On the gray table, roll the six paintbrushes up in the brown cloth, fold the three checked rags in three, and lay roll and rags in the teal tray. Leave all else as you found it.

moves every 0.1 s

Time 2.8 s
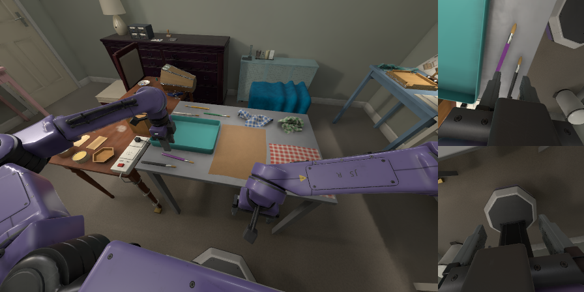C549 R527622286500600500597500477094e603536269 L449615353500600500489500401036e388561295

L494507522501517500500
L495505517500514500500
L497504513500510500500
L498503508500506500500
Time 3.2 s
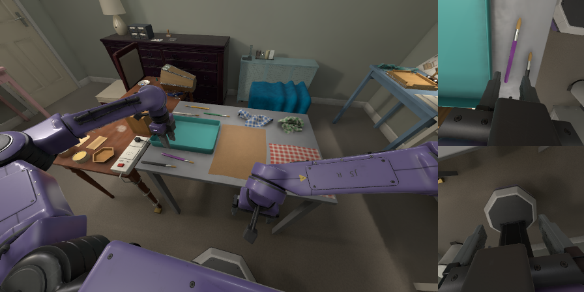C549 R527622286500600500597500477094e603536269 L447617360500600499470500404036e390562298

L499501504501503500497
L499500501501501500497
L500500500
hold
hold
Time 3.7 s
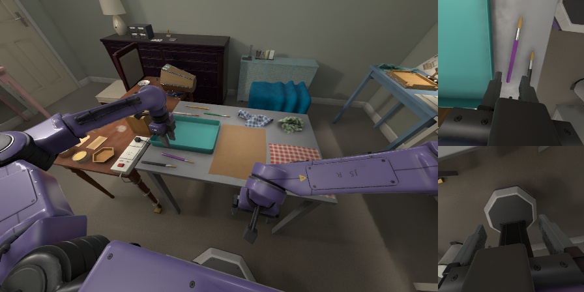C549 R527622286500600500597500477094e603536269 L447618360500600500469500405033e390562298

hold
L500505499
L501511499
L502520499e501510503
L503527499
